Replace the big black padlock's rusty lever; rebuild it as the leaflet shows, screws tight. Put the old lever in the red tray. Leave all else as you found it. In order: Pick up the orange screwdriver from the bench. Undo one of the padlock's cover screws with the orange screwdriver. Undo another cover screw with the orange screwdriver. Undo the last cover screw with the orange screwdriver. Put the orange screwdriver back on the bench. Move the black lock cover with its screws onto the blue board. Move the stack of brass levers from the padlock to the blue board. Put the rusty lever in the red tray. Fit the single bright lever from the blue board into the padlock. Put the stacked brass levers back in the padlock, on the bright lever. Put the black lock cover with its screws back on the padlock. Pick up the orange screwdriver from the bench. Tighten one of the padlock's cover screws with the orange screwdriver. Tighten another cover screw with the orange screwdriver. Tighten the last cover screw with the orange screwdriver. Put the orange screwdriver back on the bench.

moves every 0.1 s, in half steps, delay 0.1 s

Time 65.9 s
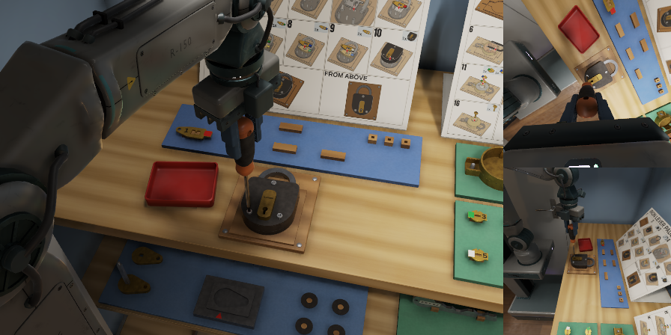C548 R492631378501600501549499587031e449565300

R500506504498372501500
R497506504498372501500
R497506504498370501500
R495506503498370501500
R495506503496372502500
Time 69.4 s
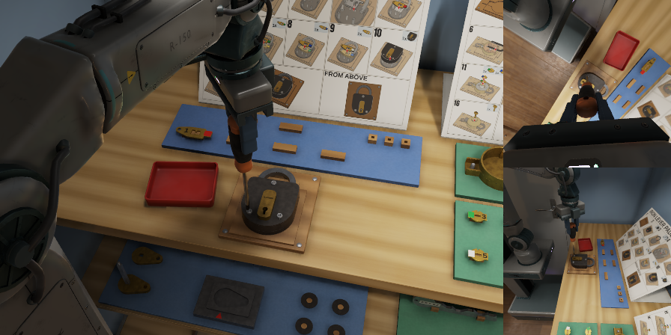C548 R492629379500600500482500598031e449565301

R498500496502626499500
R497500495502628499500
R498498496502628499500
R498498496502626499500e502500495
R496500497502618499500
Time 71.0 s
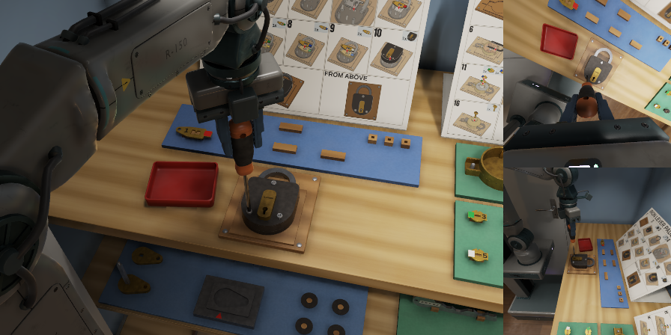C548 R491631378501600501588499548031e448565300

R502506504498372501500
R502506504498372501500
R500506504498372501500
R500506504498372501500
R497506504498372501500
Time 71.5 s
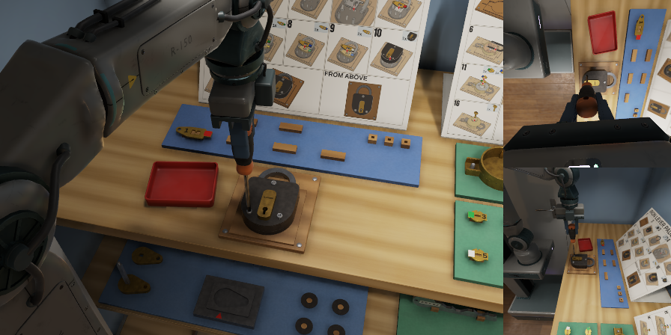C548 R492631379501600501496499600031e450565301

R497506504498372501500
R495506503498370501500
R495506503496370502500
R495506503496372502500
R496506500496372502500
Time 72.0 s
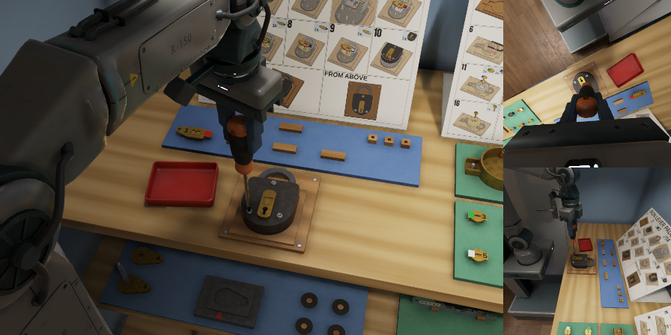C548 R491631380501600501409501541031e450565301

R495506498498370501500
R494506496498370501500
R494506496496372500500
R496506496496372500500
R497506495496372500500
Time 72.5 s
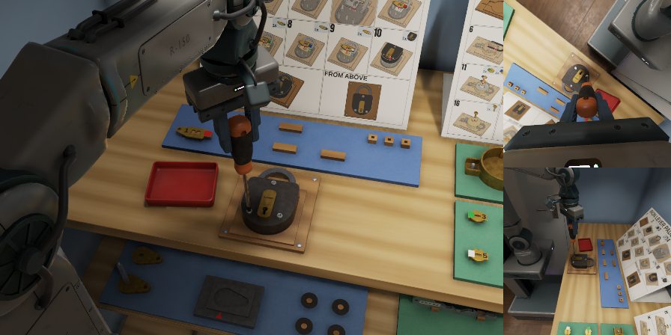C548 R490631380501600501423502436031e451565299

R499506494496372502500
R499506494496372500500
R499506494497370499500
R501504493497378499500
R502496495498420501500
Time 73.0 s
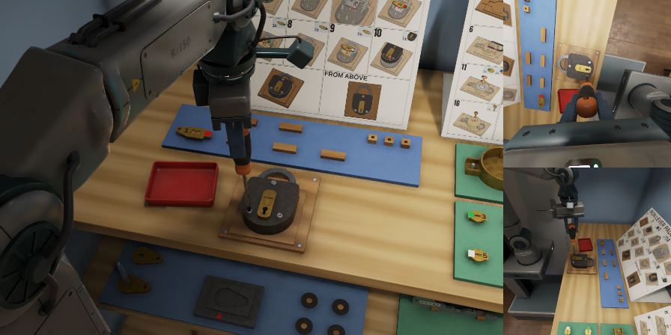C548 R489631379501600501521501402031e452565298

R501486497498474501500
R500486500498542501500
R499494503499594498500
R500502504500620500500
R500500504500626500500
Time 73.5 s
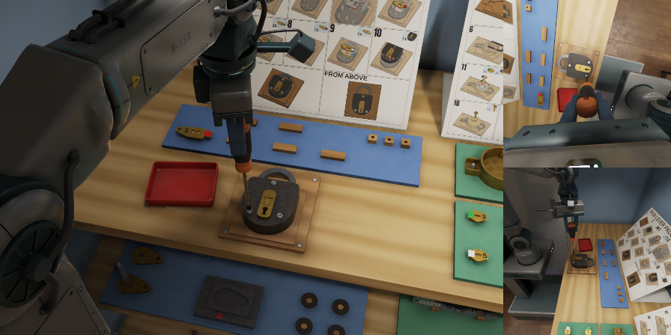C548 R489629379501600500482500402031e452565299

R502500504500626500500
R501500506500626500500
R502500504502626499500
R504500503502626499500
R504500500500626500500
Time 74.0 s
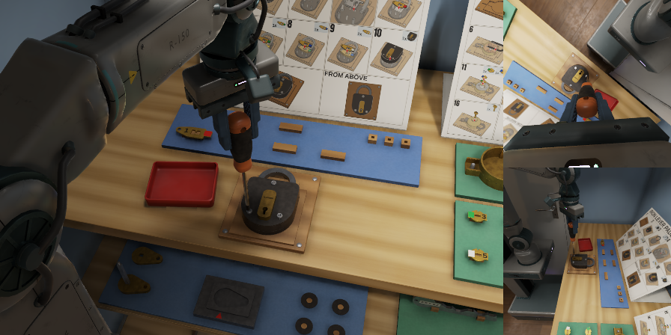C548 R490629380501600500404501472031e450565300

R504498500500628500500
R504498500500628500500
R504500498502626499500
R504500498502626499500
R503500496502626499500
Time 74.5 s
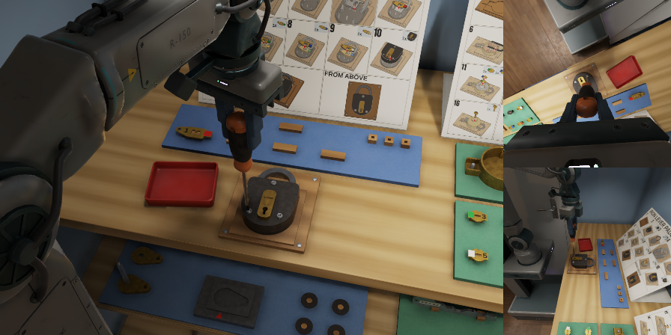C548 R491629380501600500433501574031e450565301

R503500496501626502500
R503500496501626502500
R502498495502626499500
R500498496502626499500
R497500495502626499500
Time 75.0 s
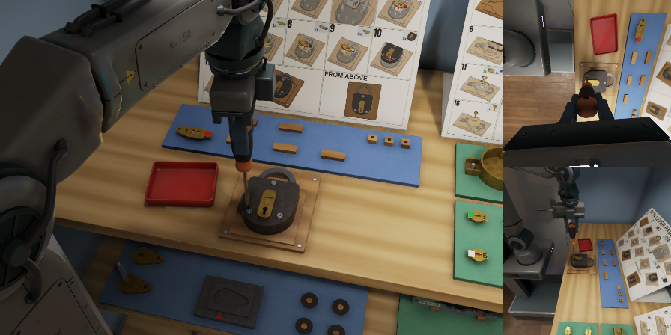C548 R492629378501600500536499593031e448565301

R498500496500626500500e502500495
R496500497500626500500
R496500497502618499500
R497508499502578499500
R500512500500532500500
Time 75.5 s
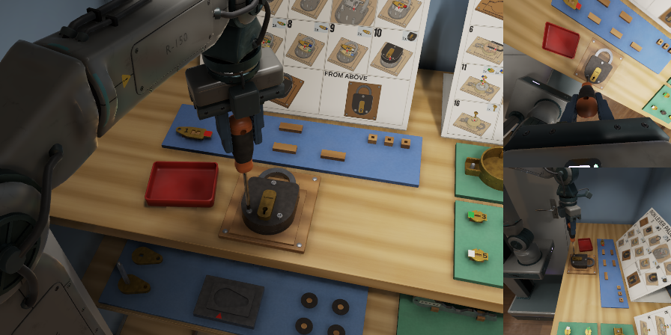C548 R491630378501600500598499521031e448565300

R500512500
R500508500
R499506498500500500500
hold
hold
